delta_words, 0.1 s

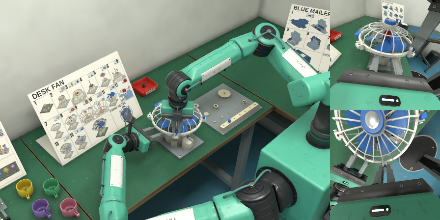R 56 1011 1061, 0 100 0, 100 0 -5, 10. L -12 1067 1102, 72 26 64, 67 0 -75, 31. Base. Camera 1168, 1 65 76, 100 -1 0

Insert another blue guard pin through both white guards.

R down 5 near 1 tipaway 0 close 10 L right 0 tipaway 0 close 10 B500500500
